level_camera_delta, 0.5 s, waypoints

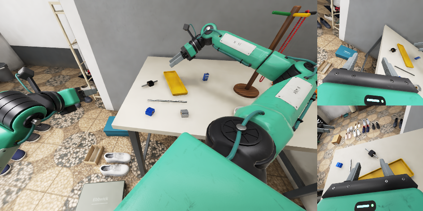R 71 269 616, -78 62 -5, 6 16 99, 60. L -290 288 368, 11 46 88, 95 -31 5, 75. Camera 403, 0 69 73, 100 0 0

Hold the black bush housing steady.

R466513548515436504500 L644517626518532519500
